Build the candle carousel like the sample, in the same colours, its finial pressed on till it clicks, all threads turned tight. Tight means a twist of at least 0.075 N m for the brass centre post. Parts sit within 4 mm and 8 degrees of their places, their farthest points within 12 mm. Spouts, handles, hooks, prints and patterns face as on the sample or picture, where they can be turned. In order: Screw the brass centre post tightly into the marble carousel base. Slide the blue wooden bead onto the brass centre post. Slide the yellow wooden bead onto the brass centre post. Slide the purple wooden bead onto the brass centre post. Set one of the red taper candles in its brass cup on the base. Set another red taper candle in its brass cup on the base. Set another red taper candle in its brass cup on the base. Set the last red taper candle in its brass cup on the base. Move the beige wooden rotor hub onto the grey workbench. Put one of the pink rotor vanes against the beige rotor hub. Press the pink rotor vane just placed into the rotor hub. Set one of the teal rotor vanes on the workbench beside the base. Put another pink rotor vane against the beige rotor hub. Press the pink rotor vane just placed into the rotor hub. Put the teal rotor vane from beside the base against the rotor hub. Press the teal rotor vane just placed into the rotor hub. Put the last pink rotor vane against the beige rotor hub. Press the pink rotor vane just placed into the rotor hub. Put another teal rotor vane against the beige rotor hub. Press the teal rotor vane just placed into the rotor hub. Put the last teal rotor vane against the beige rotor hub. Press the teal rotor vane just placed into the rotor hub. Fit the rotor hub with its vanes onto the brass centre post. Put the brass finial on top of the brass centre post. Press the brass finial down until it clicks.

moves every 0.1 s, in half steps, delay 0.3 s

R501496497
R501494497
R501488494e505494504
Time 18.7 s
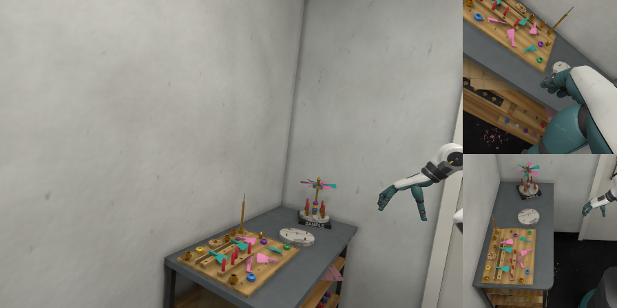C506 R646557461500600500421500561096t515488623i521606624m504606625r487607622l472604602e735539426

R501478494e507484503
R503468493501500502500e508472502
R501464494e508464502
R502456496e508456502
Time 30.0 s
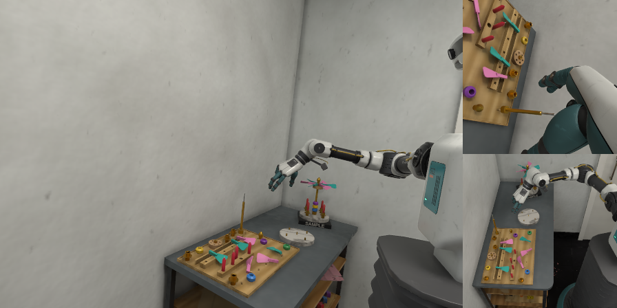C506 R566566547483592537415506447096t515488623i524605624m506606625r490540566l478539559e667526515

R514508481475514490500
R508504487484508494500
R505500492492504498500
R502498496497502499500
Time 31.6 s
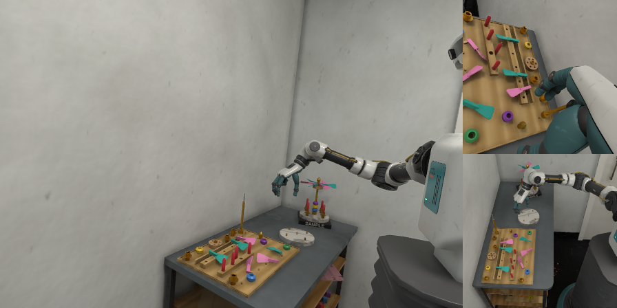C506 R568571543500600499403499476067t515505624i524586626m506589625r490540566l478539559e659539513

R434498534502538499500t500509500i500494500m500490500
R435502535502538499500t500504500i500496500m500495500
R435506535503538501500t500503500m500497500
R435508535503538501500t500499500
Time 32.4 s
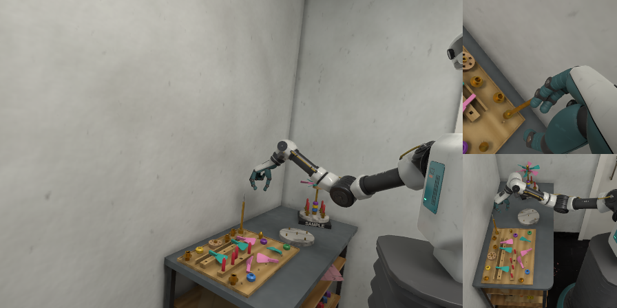C506 R540571558500600499404501529029t515524624i524567626m506568625r490540566l478539559e615552500

R469534518503522501500
R483536511503514501500i500501501
R494532506503508501500
R500526500502504499500
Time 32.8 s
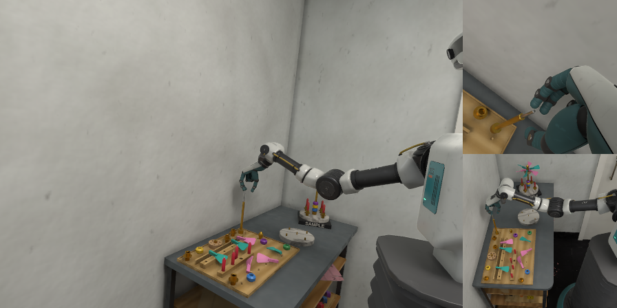C506 R528576565500600499414501552024t515527624i524566625m506566625r490540566l479539559e600545494

R503518498
R503508498
hold
R502498496
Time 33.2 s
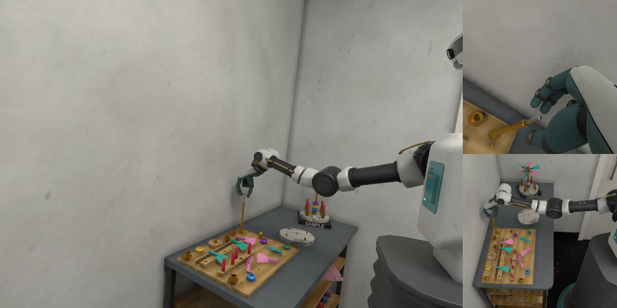C506 R526583567500600499418501558026t515526625i524567626m506567625r490540567l479539560e597543492

hold
hold
hold
hold
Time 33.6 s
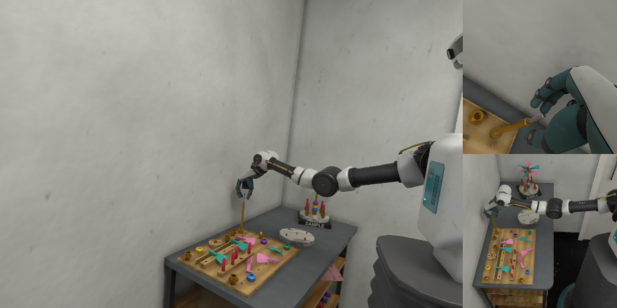C506 R526585567501600500418501558026t515526625i524567626m506567625r490540567l479539560e596543492

R504492495
R505490492
hold
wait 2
R502506496
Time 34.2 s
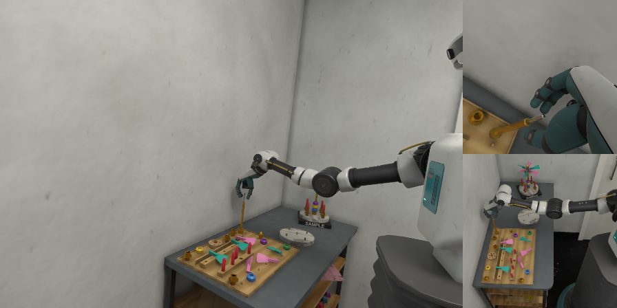C506 R526585566501600500418501558026t515526625i524567626m506567625r490540567l479539560e597544492

R503520498501500502500
R503536498
R502540499t500503499i500499499
R501534497t500507498i500497499m500499500r500500499l500500499
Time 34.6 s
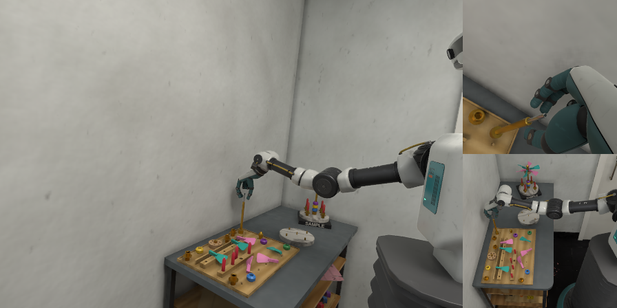C506 R526586566500600500418501558026t515526625i524567626m506567625r490540567l479539560e597544492

R502518496t500502500i500498500m500498501l500500499
R501506494t500504499m500499500
Rt500506499i500497500m500498499r500500497l500500498
Rt500499500i500499500m500499500r500500501l500500501
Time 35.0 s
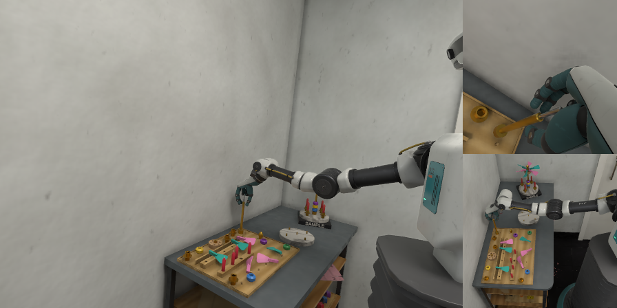C506 R526594567500600500418500558021t515530624i524565625m506567625r490540566l479539559e597545492

R504494495t500502501i500495500m500496500r500500501
Ri500496500
Ri500495500m500495500
Rt500505500i500495500m500496500
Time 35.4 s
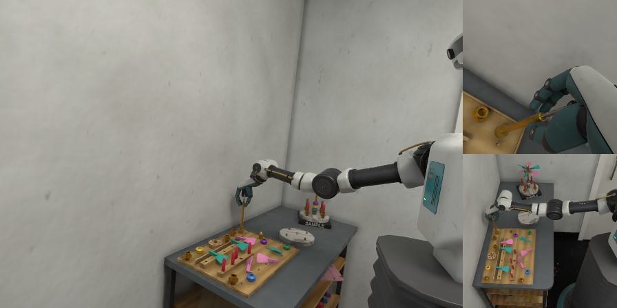C506 R526595567500600500418500558017t515533624i524563625m506565625r490540565l478539559e596545491

Rt500505500i500495500m500496500
Rt500505500i500495500m500495500
Rt500501500i500494500m500495500
Rt500503499i500499500m500500499
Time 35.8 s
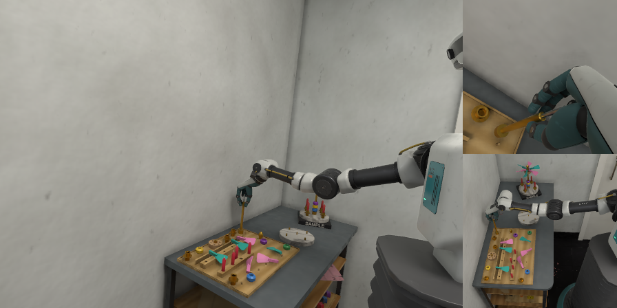C506 R526595567500600500418500558008t515535625i524557626m506560625r490540566l478539560e597545491

R502496496t500508497i499498498m500499498r500500499l501500498
Rt501513496i499498498m500497498r500500497
Rt501510496l501500497
Rt501506498r500500497l501500497
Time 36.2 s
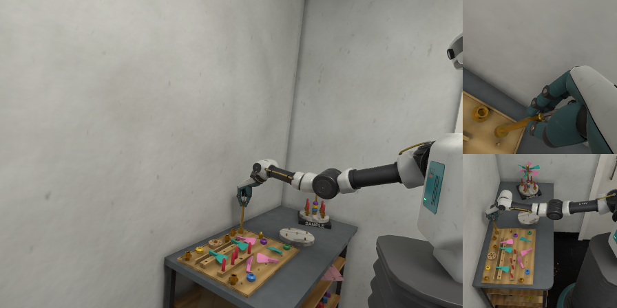C506 R526595567500600500418500558005t515536625i524554626m506558625r490540566l478539560e597545491

Rr500500497
Rr500500497l500500498
Rt500506498r500500497l500500498
hold
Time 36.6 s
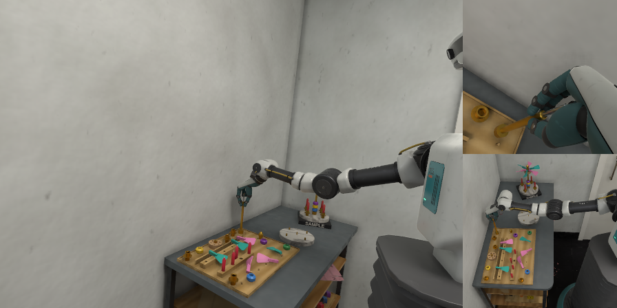C506 R526595567500600500418500558003t516539624i524554625m506559625r490540563l479539556e597545491

R502492496r500501497l500501498
R502488496
R502478496
R504466495i499498499r499501499l500501499
R504456495
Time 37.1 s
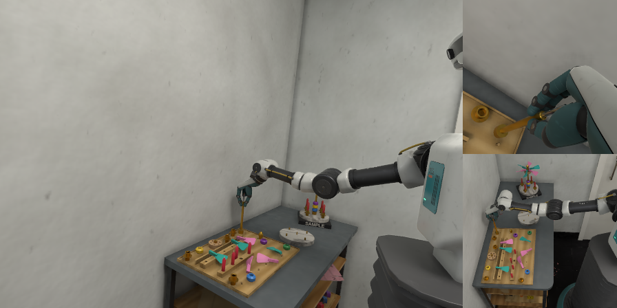C506 R526595567500600500418500558003t516538624i524554625m506558625r490540559l479540553e597545491

R504452495
R502458496t500508498i499497499m500495498r500501499l500501499
R502470496t500509497i499496499m500495497
R502482496r500501499
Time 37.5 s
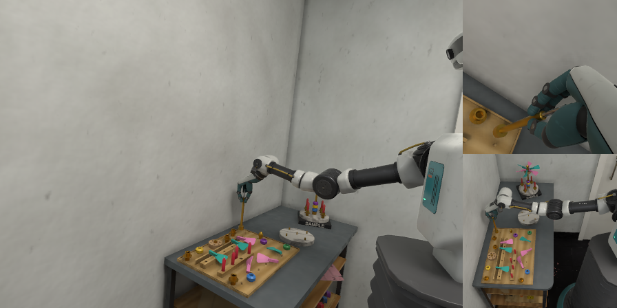C506 R526589567500600500418500558003t516538624i524554625m506558625r490541558l478541552e597545492

Rt500509497m500494497r500501499
hold
hold
B500500495
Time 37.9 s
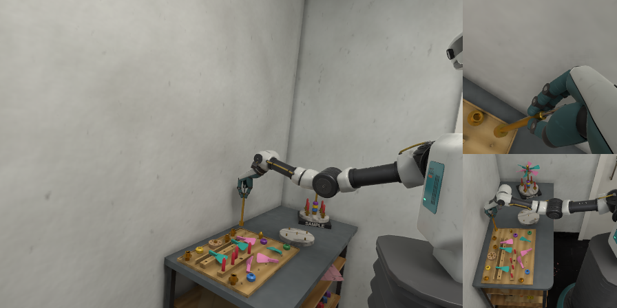C506 R526584567500600500418500558003t516539624i523554625m506558625r490542557l478542551e597544492

B500501481
B500502464
B501503454
B501503457
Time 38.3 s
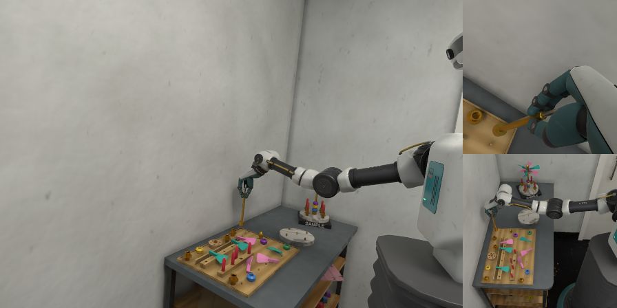C506 R527584568500600500419500559003t516539624i523554625m506558625r490543556l478542551e598544493

B500502471
hold
hold
hold
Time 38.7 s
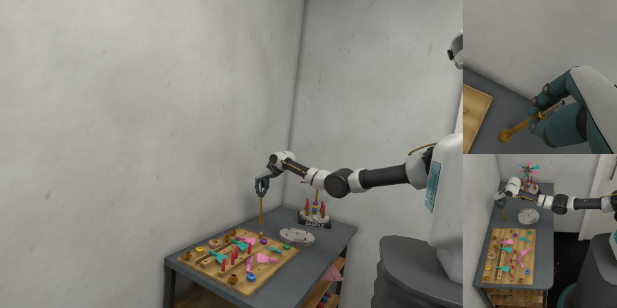C506 R550584579500600500427500568003t516539624i523554625m506558625r490543556l478542551e609544496

hold
hold
hold
R507490493500496500500
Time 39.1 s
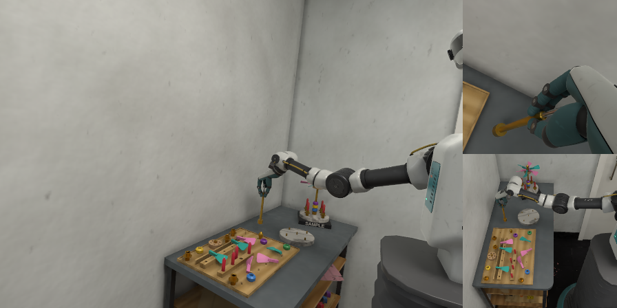C506 R550584579500600500427500569003t516539624i523554625m506558625r490543556l478542551e611544496

R512486492500490500500
R523482492500482500500
R535480491500474500500
R547480488501466502500
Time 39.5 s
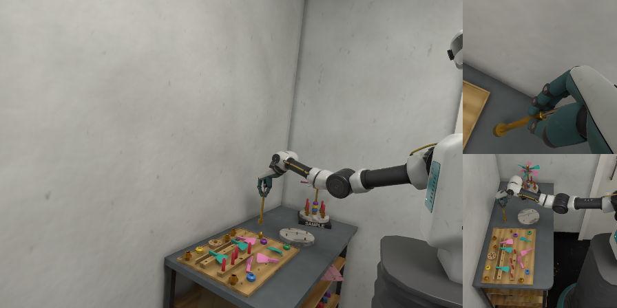C506 R551584579500600500426500567003t516539624i523554625m506558625r490543556l478542551e611545496

R553478487501462502500
R557482484500460500500
R558484486500460500500
R558488486498458501500t499509497
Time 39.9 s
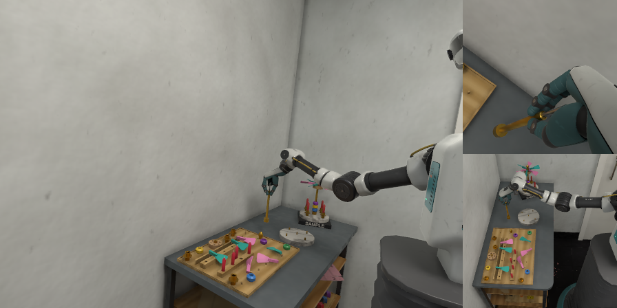C506 R559581578500600500414499551003t516539624i523554625m506558625r490543556l478542551e619548499

R558490486498458501500
R558494486498460501500
R558496486500460500500
R558496486500460500500
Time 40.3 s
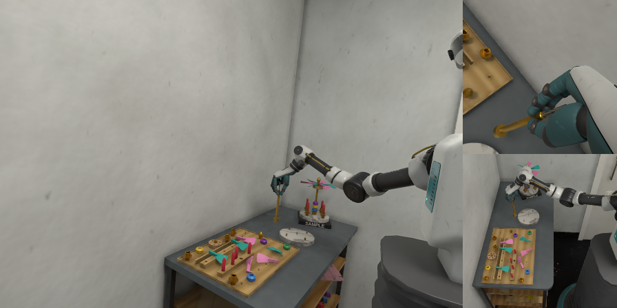C506 R571579576499600500403499523003t515539624i523554625m506558625r490543556l478542551e631548504

R557498484500460500500
R558502486498460501500
R555506486498462501500
R551508486500464500500
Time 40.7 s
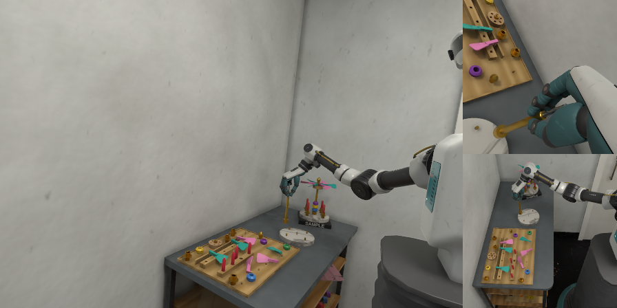C506 R582579574499600500400499493003t515539624i523554625m506558625r490543556l478542551e640546507

R540508488500470500500
R528506489500478500500
R517502489500486500500
R509498492
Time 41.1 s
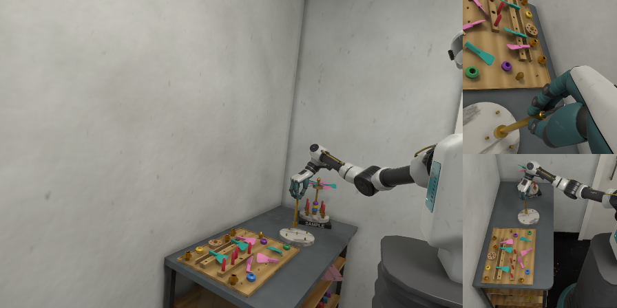C506 R593582572499600500406499467003t515539624i523554625m506558625r490543556l478542551e644542509

hold
R503496493
hold
R503496493
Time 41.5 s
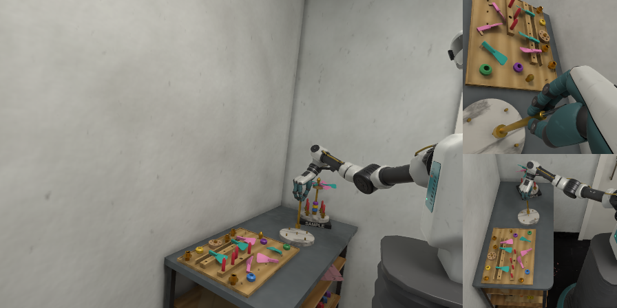C506 R596583571498600499409498458003t515539624i523554625m506558625r490543556l478542551e643540510

R503504493
R503516491499500503500
R502518492
R503512493
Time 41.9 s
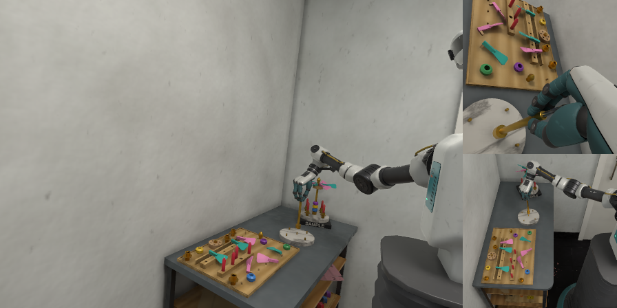C506 R596584571499600499409498459003t515539624i523554625m506558625r490543556l478542551e643541510

hold
hold
hold
hold
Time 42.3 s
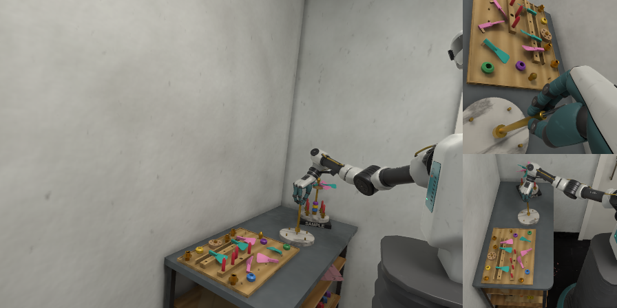C506 R596588571497600499409497459003t515539624i523554625m506558625r490543556l478542551e643542509

Ri500497499m499493497
R503494493
R502494492
hold
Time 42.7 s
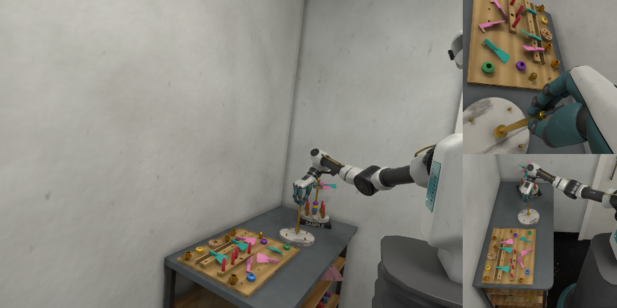C506 R596588571497600499409497459003t515539624i523554625m506558625r490543556l478542551e643542509

hold
hold
R503494493498500501500
R502494492
